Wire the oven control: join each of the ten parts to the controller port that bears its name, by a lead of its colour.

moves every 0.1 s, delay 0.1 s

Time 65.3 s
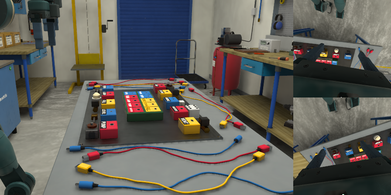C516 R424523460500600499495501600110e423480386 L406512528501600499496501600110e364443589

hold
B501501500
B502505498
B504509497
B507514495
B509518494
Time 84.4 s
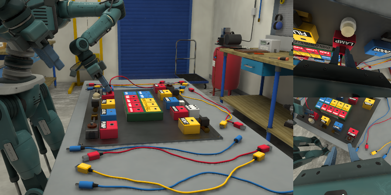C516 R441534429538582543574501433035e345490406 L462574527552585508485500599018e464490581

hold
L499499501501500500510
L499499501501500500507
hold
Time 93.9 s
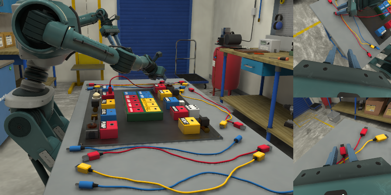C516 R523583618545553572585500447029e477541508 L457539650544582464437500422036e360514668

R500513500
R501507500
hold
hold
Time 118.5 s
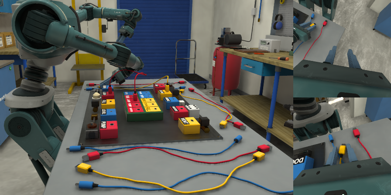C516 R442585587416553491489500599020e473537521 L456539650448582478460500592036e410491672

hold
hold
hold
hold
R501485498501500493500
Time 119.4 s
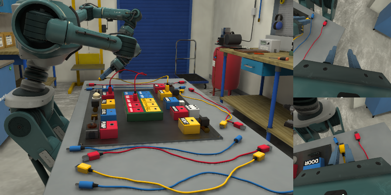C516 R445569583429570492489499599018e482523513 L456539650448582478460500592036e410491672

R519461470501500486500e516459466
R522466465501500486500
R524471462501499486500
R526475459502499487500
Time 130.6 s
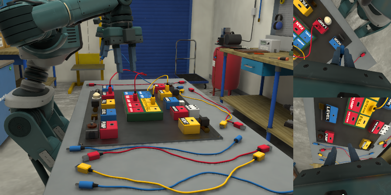C516 R486541453510599488581499558036e429506409 L453544560486598487426498568013e446465636

L512528493513492489500
L507527496513492489500e508482452
L504524498513492489500e504483449
L502521499514492490500e503487448
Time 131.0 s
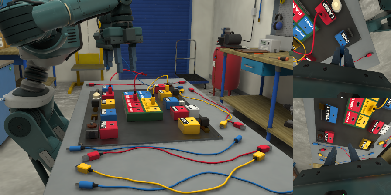C516 R486541453510599488581499558036e429506409 L457556557503600507418498558013e450458614

L501518500514491491500e502492447
L501517500514491491500e500496447
L501516500515492492500
L500514500515492493500e504511455
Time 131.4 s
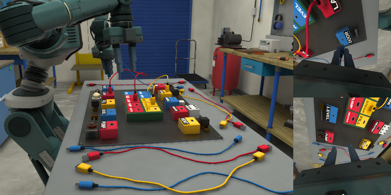C516 R486541453510599488581499558036e429506409 L458564557514594530411498546013e451456590

L500513501515492493500e511521465
L500512501514493493500e514526473
L500507500509496496500e509518484
hold
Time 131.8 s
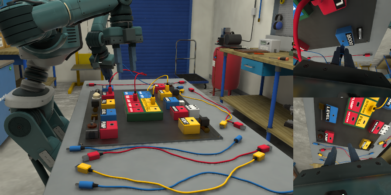C516 R486541453510599488581499558036e429506409 L458569557518585549407498536013e455465578

hold
hold
hold
hold
hold
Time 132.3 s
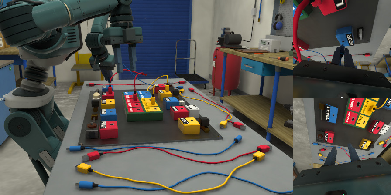C516 R486541453510599488581499558036e429506409 L458569557518585549407498536013e455465579

L500502500e503503502
L500504500499500500500e506507504
L500506500e507509504
L500507500e508511503
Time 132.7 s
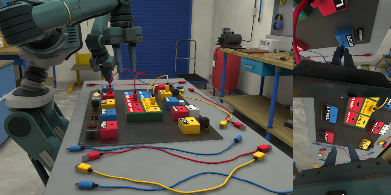C516 R486541453510599488581499558036e429506409 L458571557518586549407498536013e457468580

L500511500e510516503
L500513500e511519504
L500510501e508514503
L500505501
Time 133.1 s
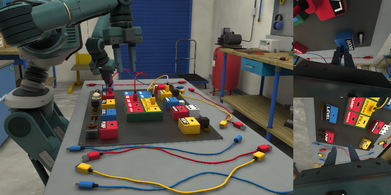C516 R486541453510599488581499558036e429506409 L457574557518585549407499536013e461473581

hold
hold
hold
hold
L500508501e504507501
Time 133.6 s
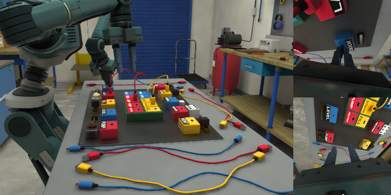C516 R486541453510599488581499558036e429506409 L457574557518585549407499536013e461474581

L500512501e506512501
L500513501e505511501
hold
hold
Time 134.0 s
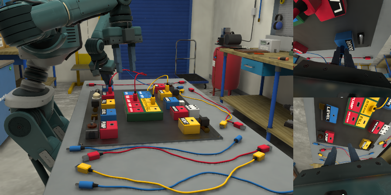C516 R486541453510599488581499558036e429506409 L457574557519584550407499536013e462475581

L500506501e505508508
L500500501e507509514
L500498501e505505511
Le502502505
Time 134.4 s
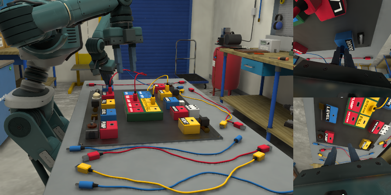C516 R486541454509599488581499558036e429506409 L458574557517586548407498536013e464478585

hold
hold
L500498501501500500510
L500498501501500500508
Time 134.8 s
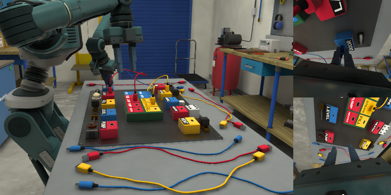C516 R486541453510599488581499558036e429506409 L458574557517586549407498536020e464478586

hold
hold
R501500502501501501500 L500498499
R506497514503507502500 L500485500
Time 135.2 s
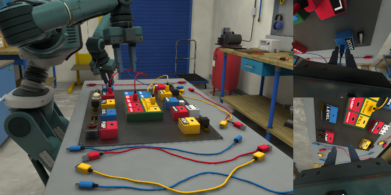C516 R486541454509599488581499558036e429506409 L458573557517585549407498536021e464478586

R512494527506513503500 L500470500499500500500
R516493537507516504500e536487514 L500459501495500502500
R518493542507516504500e538485517 L500453501490500504500
R519493545508516503500 L500450504488500505500
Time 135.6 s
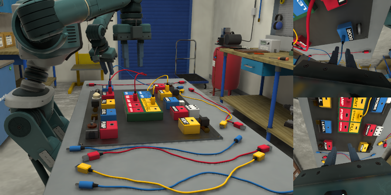C516 R493538469502600496592500538036e445501415 L458556557515590542407499537021e460468598

R519494545508517503500 L500450507488501505500
R520495545509517502500 L500453515489501505500
R520496545509516501500 L499458524489501505515
R519497546509516501500 L499469535489502505500
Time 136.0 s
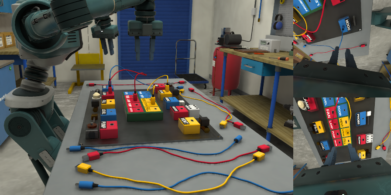C516 R501536488499600509599500514036e459498425 L457535564509596525408499539022e451463623

R520498546508517500500e523493522 L499481544489503505500
R520499545508517500500 L499492549489503506500
R520499545509516499500 L499498551489503506500e458532564
R520501545509516499500 L499502551489503505500e453534556
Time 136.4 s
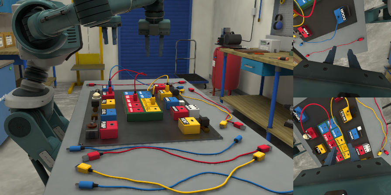C516 R510535509503598521599500488036e469495435 L457530585502600507410499543036e435474654

R520502545509517498500 L499505550490504505500e452537546
R520503545508517498500 L499507551490505506500e452538536
R520504544508516497500 L499507551490505506500
R519506544508516496500 L499508550491505505500
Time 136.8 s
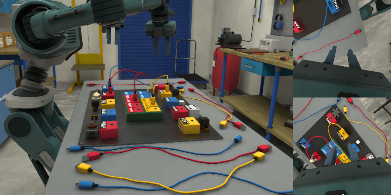C516 R519536529512594531593500463036e477495447 L457532608494599491413499550036e414491671

R519507544508517496500 L500509550491506505500
R520508543508517496500 L500509550491507506500
R520510543507517495500 L500509551492507506500
R519513543506517495500 L500508549493507506500
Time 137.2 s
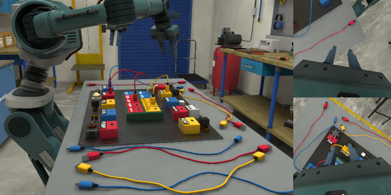C516 R528540548527589537581500441036e483496460 L456536630484596478418500558036e399501675

R519515543506516494500 L500508547493508506500
R519517541506516494500 L500507541493508506500
R518520540506517494500 L500506533494508506500
R517524538506517493500 L501504519496505504500
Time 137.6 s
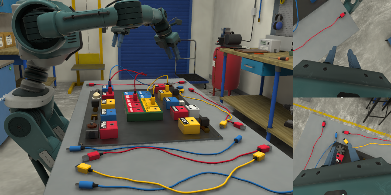C516 R536547567543583536563500423036e488499477 L456539648472591469426500567036e398504675

R516528536505517492500 L501501506
R515533532504517492500
R513536527504517492500e497519542
R510538520503517492500 Le499498500
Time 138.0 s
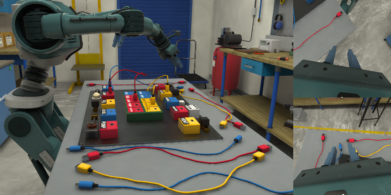C516 R543561582560575528542500409036e488507496 L456540649471590469427500568036e398504675

R507538513502517492500
R504533506502517491500
R502526501501516492500
R500514499501510495500
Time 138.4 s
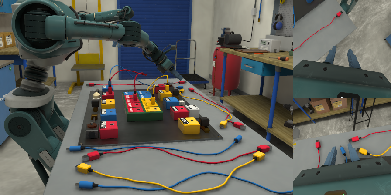C516 R545575586574566513518500402036e484517510 L456540649471590469427500568036e398503675

R500505499
hold
hold
hold
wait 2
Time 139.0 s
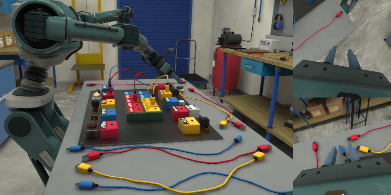C516 R545577586576564512515500401036e483518511 L456540649471590469427500568036e398503675

R503509503500500500493
R505517505500499500500
R503518504
R501514502500499500500
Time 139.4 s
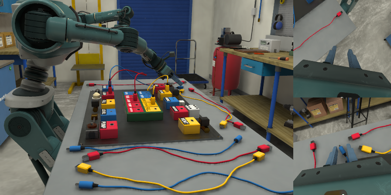C516 R546582587576564512516500401029e482522514 L456540649471590469427500568036e398503675

R500510501 L500500500
R501506500
R500503500
hold
